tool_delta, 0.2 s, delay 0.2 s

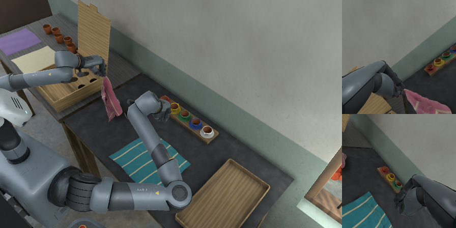R -48 933 848, -1 100 -1, 47 1 88, 0, tips 15 41 121, 24 51 125, 6 50 124, -13 51 121. L -328 874 1084, 21 95 21, -68 30 -67, 0, tips 14 -40 124, 23 -47 124, 6 -48 125, -13 -47 121. Base. Camera 1945, 0 73 68, 100 0 0

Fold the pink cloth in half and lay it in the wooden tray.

R500500500t500502499i500503500m500500499r500500500 L455447460500500500500t506476490i499511495m500507496r500500500
